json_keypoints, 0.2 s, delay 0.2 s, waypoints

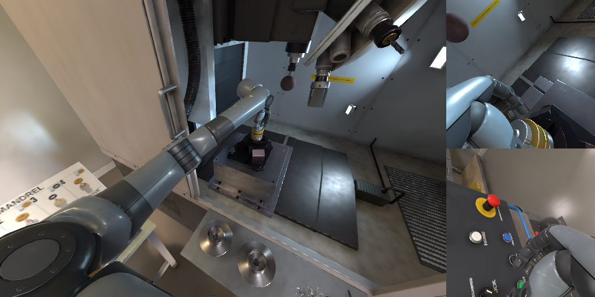R 129 -816 441, 98 -3 -19, -16 -64 -75, 27, tips 16 25 124, 25 68 125, 6 68 125, -14 68 121. L 778 73 412, 0 -1 -100, -92 40 0, 48, tips 19 -14 124, 26 -78 125, 6 -79 124, -15 -79 121. Base. Head 20 40. Camera 129 28 795, 72 26 -64, 34 -94 0
{"right": {"points": [11.6, -812.3, 463.7, 133.2, -800.6, 458.4, 125.6, -830.4, 423.4], "thumb": [16.3, 25.0, 123.6], "index": [25.4, 68.0, 124.8], "middle": [5.6, 68.3, 124.8], "ring": [-14.5, 68.5, 121.3]}, "left": {"points": [778.5, 73.8, 531.9, 747.0, 86.7, 411.9, 809.5, 59.3, 412.0], "thumb": [18.9, -13.9, 123.8], "index": [26.4, -78.0, 124.5], "middle": [5.6, -79.3, 124.5], "ring": [-15.4, -78.9, 121.2]}, "base": [0.0, 0.0, 0.000], "head": [0.351, 0.699]}

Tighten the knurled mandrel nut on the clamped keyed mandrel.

{"right": {"points": [12.5, -812.3, 463.4, 134.1, -800.1, 458.5, 126.7, -830.2, 423.6], "thumb": [16.5, 25.0, 123.6], "index": [25.4, 68.1, 124.8], "middle": [5.6, 69.3, 125.1], "ring": [-14.3, 68.4, 121.4]}, "left": {"points": [779.1, 74.0, 531.0, 746.5, 87.7, 411.0, 812.2, 59.5, 411.1], "thumb": [16.9, -12.9, 123.8], "index": [26.9, -79.8, 124.2], "middle": [5.6, -80.5, 124.3], "ring": [-15.5, -79.8, 120.7]}, "base": [0.2, 0.0, 0.000], "head": [0.333, 0.688]}
